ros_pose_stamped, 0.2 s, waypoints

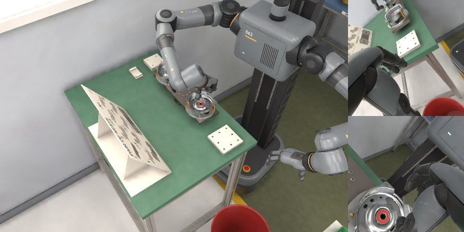R 388 -80 148, 0 0 -100, -100 -8 0, 30, tips 18 14 109, 27 79 111, 6 43 74, -13 40 66. L 449 380 142, 0 0 -100, 0 100 0, 96, tips 17 13 122, 29 -106 123, 6 -107 125, -18 -107 121. Base. Camera 1098 492 1124, -42 -46 -78, -72 70 -3
right_pose: {position: {x: 0.3875, y: -0.0799, z: 0.1478}, orientation: {x: -0.736, y: 0.677, z: -0.001, w: 0.002}}
right_gripper: {position: 0.0305}
right_thumb: {thumb_x: 0.0175, thumb_y: 0.0143, thumb_z: 0.1091}
right_index: {index_x: 0.0269, index_y: 0.0791, index_z: 0.1106}
right_middle: {middle_x: 0.0056, middle_y: 0.0435, middle_z: 0.0744}
right_ring: {ring_x: -0.0131, ring_y: 0.0400, ring_z: 0.0662}
left_pose: {position: {x: 0.4488, y: 0.3804, z: 0.1422}, orientation: {x: 0.002, y: -1.000, z: 0.000, w: 0.000}}
left_gripper: {position: 0.0960}
left_thumb: {thumb_x: 0.0169, thumb_y: 0.0127, thumb_z: 0.1220}
left_index: {index_x: 0.0291, index_y: -0.1060, index_z: 0.1235}
left_middle: {middle_x: 0.0056, middle_y: -0.1069, middle_z: 0.1246}
left_ring: {ring_x: -0.0180, ring_y: -0.1070, ring_z: 0.1210}
base: {forward: 0.0000, left: 0.0000, turn_left: 0.000}

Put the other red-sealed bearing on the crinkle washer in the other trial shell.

right_pose: {position: {x: 0.3789, y: -0.0783, z: 0.1727}, orientation: {x: -0.859, y: 0.513, z: 0.000, w: 0.002}}
right_gripper: {position: 0.0310}
right_thumb: {thumb_x: 0.0177, thumb_y: 0.0147, thumb_z: 0.1095}
right_index: {index_x: 0.0269, index_y: 0.0794, index_z: 0.1106}
right_middle: {middle_x: 0.0056, middle_y: 0.0434, middle_z: 0.0741}
right_ring: {ring_x: -0.0132, ring_y: 0.0400, ring_z: 0.0663}
left_pose: {position: {x: 0.4485, y: 0.3802, z: 0.1416}, orientation: {x: 0.002, y: -1.000, z: 0.000, w: 0.000}}
